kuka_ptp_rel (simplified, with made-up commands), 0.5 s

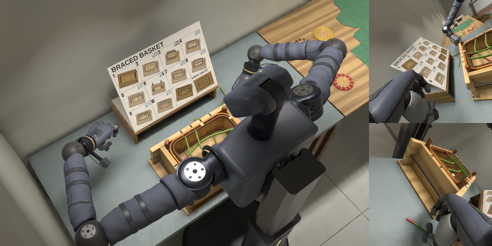R joints 62 67 -92 99 115 -64 -98, 377 -282 830, 0 0 -100, -44 90 0, 9, tips 17 30 106, 18 64 108, 6 43 74, -10 40 66, -22 39 59. L joints 92 90 -102 110 138 -48 -69, 438 315 1022, 13 -28 -95, -39 87 -31, 8, tips 18 -30 107, 18 -63 108, 6 -43 74, -10 -41 66, -21 -39 59. Torso joints 731. Base. Camera -335 554 2410, 42 -30 -86, -59 -81 0

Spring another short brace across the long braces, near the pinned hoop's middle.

R: PTP_REL {A1 -6.38, A2 -5.14, A3 -0.54, A4 -8.03, A5 -0.97, A6 4.16, A7 -5.30}
R: GRIP(9.1)
L: PTP_REL {A1 0.01, A2 0.05, A3 -0.01, A4 0.03, A5 0.01, A6 -0.01, A7 -0.03}
L: GRIP(8.5)
